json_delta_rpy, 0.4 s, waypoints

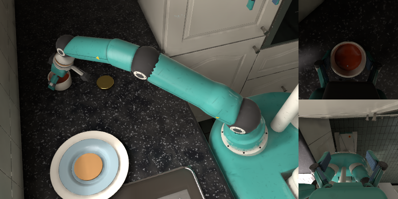R 430 -61 233, 0 0 -100, 0 -100 0, 96. L 490 734 23, 27 32 -91, 76 -65 0, 84. Camera -282 608 859, 55 -18 -81, -30 -95 1

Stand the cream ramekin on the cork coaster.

{"left": {"position": {"x": -1.7, "y": -0.3, "z": 7.7}, "rotation": {"roll": 0.0, "pitch": 0.0, "yaw": 0.5}, "grip": 0.77}}
